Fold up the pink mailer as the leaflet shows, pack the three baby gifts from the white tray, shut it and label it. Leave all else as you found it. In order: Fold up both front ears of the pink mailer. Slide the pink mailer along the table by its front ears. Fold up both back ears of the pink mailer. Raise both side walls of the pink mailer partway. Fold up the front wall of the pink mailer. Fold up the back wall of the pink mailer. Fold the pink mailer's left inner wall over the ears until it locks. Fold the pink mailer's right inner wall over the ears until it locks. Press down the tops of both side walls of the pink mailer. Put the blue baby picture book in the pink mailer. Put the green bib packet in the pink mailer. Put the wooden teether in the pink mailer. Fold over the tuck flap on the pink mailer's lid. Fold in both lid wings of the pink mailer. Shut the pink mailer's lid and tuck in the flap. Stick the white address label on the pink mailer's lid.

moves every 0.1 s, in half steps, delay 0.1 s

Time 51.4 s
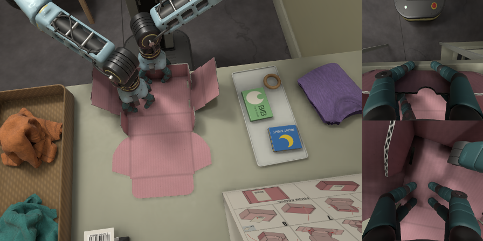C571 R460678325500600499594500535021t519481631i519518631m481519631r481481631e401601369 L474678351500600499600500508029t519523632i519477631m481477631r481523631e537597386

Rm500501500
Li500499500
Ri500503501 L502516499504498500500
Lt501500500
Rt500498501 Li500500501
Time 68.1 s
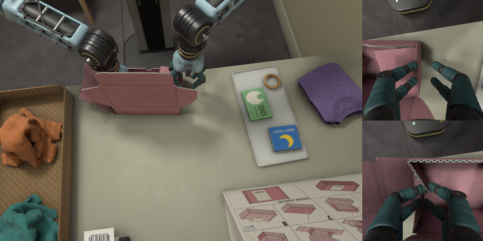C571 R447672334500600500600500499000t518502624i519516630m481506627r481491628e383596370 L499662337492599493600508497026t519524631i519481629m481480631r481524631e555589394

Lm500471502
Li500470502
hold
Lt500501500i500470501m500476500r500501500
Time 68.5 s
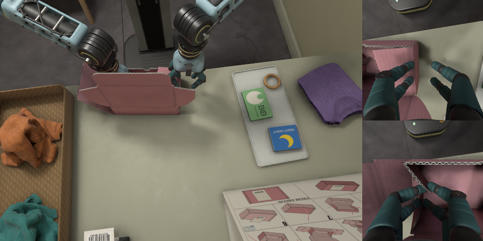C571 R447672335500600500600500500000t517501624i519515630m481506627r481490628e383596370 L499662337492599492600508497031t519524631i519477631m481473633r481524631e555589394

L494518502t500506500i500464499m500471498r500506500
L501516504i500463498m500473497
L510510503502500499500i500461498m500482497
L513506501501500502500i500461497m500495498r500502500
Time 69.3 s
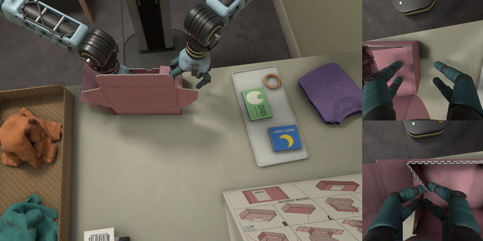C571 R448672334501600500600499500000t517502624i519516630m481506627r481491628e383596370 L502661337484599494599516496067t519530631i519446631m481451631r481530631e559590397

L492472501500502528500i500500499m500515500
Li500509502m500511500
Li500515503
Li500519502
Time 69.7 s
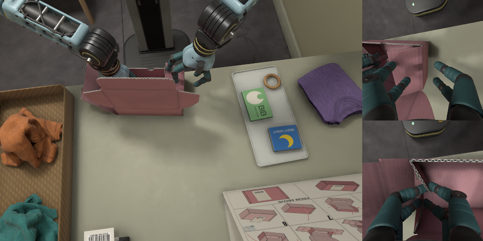C571 R448672334501600500600499499000t517503624i519517630m481506627r481491628e383596370 L501657337470595494595530495070t519530631i519444630m481468631r481530631e563591400

L498500501i500520501
Li500518500
Li500515499
Li500511499
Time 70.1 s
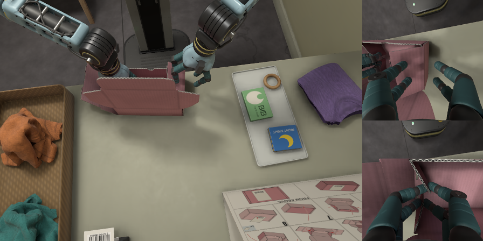C571 R448672334501600500600499499000t517503624i519517630m481506627r481491628e383596370 L500657337470595494595530495048t519530631i519465632m481469631r481530631e563591400

Li500508499
hold
Lt500498500i500504500m500503500r500498500
L493504498499500498500t500496500i500504500m500506499r500495500
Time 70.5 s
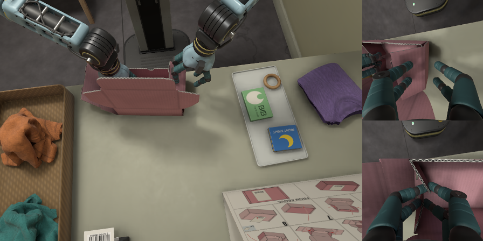C571 R448672334501600500600499499000t517503624i519517630m481506627r481491628e383596370 L500657337470595494595530495039t519530631i519475631m481470631r481530631e563591400

L483510496500500496500t500488497i500515496m500518495r500483496
L477516496500500494500t500480494i500527489m500530489r500470490
L475522497501500491500t500500501i500496501m500499501r500501501
L477526500499500487500i500487504m500489504r500510503
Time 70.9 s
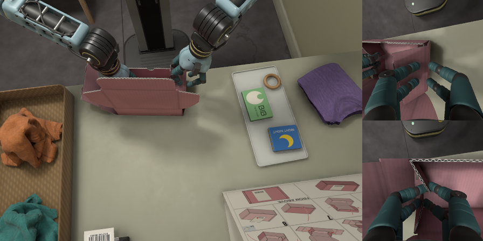C571 R448672334501600500600499499000t517503624i519517630m481506627r481491628e383596370 L498658336472596494596528495006t519515628i519492625m481490626r481510626e561592399

L481530501498500484500t500510503i500480506
L486532501497498482500i500484504m500490502
L486534503499498481500i500486503m500496501
L491528504499498486500i500488502m500499500
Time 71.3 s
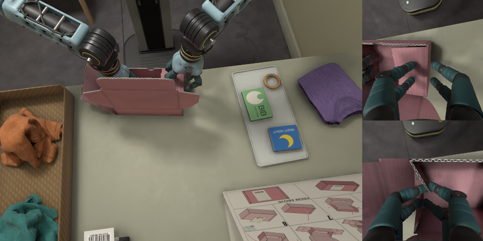C571 R448672334501600500600499499000t517503624i519517630m481506627r481491628e383596370 L495663336481598494598519496032t519525631i519477631m481475631r481524631e557592395

hold
hold
Li500499500
Li500501500
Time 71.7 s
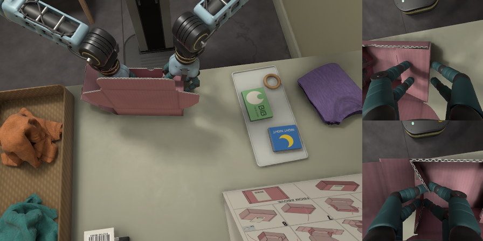C571 R448672334501600500600499499000t517503624i519517630m481506627r481491628e383596370 L495666336486599493599514496040t519525631i519468632m481475631r481525631e554593393

Li500503500
L498504501500500496500i500504500
L494512500500500489500i500505500
L490520502500498483500i500506500
L490526502499498481500i500506499
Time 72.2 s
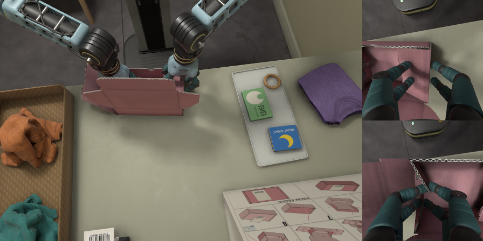C571 R448672334501600500600499499000t517503624i519517630m481506627r481491628e383596370 L494667336489599494599511496038t519525631i519471632m481475631r481525631e553593393

L494530502498498484500i500505499
L496534501499500487500
L496532501498500490500
L498522501
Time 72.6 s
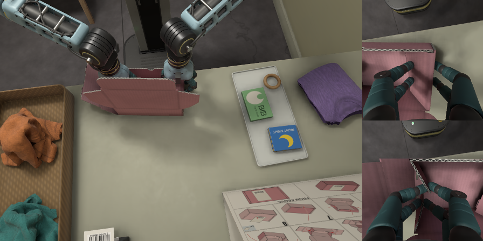C571 R448672334501600500600499499000t517503624i519517630m481506627r481491628e383596370 L493671336497600494600502497033t519525631i519476631m481475631r481526631e549594390

L498512501499500496500r500499500
Li500500501
hold
Li500500501r500498500
Lm500503500r500499500
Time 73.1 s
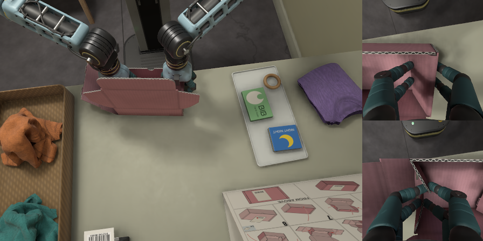C571 R448672334501600500600499499000t517503624i519517630m481506627r481491628e383596370 L493673336500600493600500497034t519526631i519475631m481475631r481526631e547595389

L501504502t499500500m500505500
L504506500m500505500
L507508502t500499500i500503499m500502499r500498499
L509510501t501489497i500517495m500515495r500483495
L509510501t501492498i500514496m500512496r500487497
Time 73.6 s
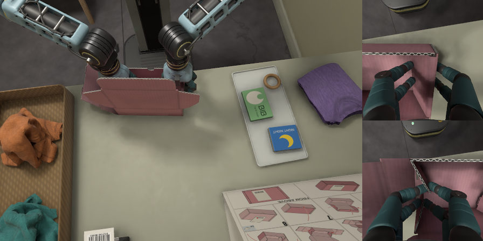C571 R448672334501600500600499499000t517503624i519517630m481506627r481492628e383596370 L494674336500600493600500497033t518525631i519476631m481478631r481525631e547595390

L509510501i500510498m500509498r500491498
L507508502m500505499r500493499
L507510502t500497499i500506498m500505498r500492498
L509512501t500496499i500508497m500507497r500491497
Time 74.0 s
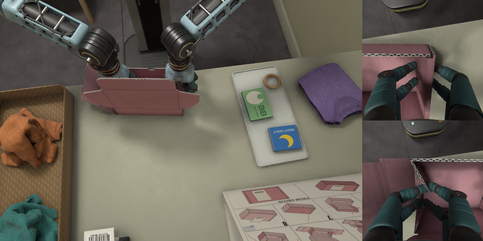C571 R448672334501600500600499499000t517503624i519517630m481506627r481492628e383596370 L495675336500600493600500497020t519519629i519483630m481484629r481519630e548595390

L511516500t500495499i500509497m500509497r500490497
Li500511497m500510497r500489497e497500499
Lt500495499i500512496m500511496r500488496
Lt500494498i500513495m500513495r500487495
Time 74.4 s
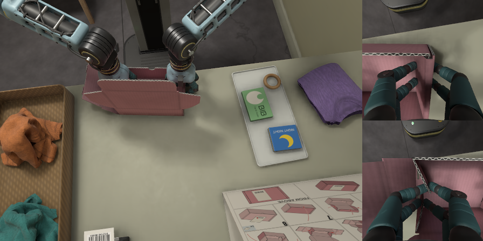C571 R448672334501600499600499499000t517503623i519517630m481506627r481492628e383595370 L496675336499600493600500497018t519518629i519484629m481484629r481518629e548595390

Lt500494498i500513495m500513495r500486495
Lt500494498i500512496m500512496r500486495
Lt500494498r500486495
Lt500494498r500486495
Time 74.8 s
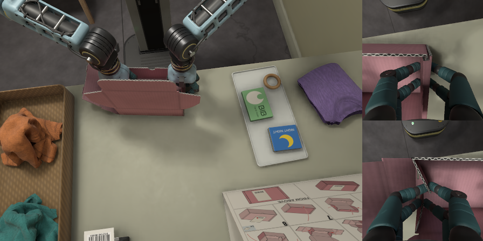C571 R448672334501600500600499499000t517503623i519517630m481506627r481492628e383595370 L497676336500600493600500497008t519515628i519490627m481490627r481514628e548595390

Lt500493498i500509496m500510496r500485494
Lt500493497i500510495m500511495r500484493
Lt500492497i500512495m500512495r500483493
Lm500513495r500482492
Lt500489496i500516493m500517492r500479490
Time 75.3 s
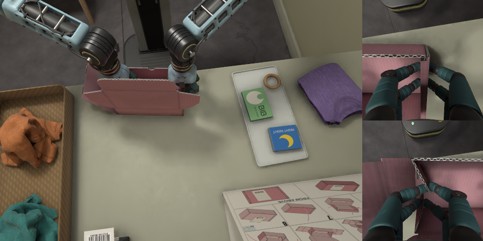C571 R448672334501600500600499499000t517503623i519517630m481506627r481492628e383595370 L497676336500600493600500497004t519512627i519492627m481492627r481512627e548595390

Lt500488496i500518492m500519491r500478490
Lt500492497i500512495m500513494r500485494
Lt500499500i500503499m500503499r500497499
Lt500502500i500498500m500498500r500502500
Lt500504500i500496500m500496500r500504500
